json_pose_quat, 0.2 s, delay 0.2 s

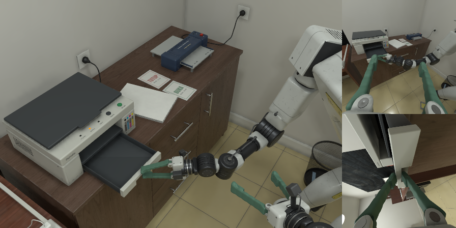R 777 -187 40, 98 -14 -17, -17 2 -99, 14. L 482 128 331, 23 -93 -28, -97 -20 -11, 124. Camera 825 656 1115, -13 -73 -67, -99 17 1
{"right": {"position": [0.777, -0.187, 0.040], "rotation": [0.421, -0.500, 0.577, -0.489], "gripper": 0.014}, "left": {"position": [0.482, 0.128, 0.331], "rotation": [0.342, 0.599, -0.530, 0.494], "gripper": 0.124}}

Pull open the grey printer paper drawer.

{"right": {"position": [0.712, -0.122, 0.039], "rotation": [0.421, -0.502, 0.578, -0.487], "gripper": 0.000}, "left": {"position": [0.481, 0.128, 0.331], "rotation": [0.341, 0.599, -0.530, 0.494]}}
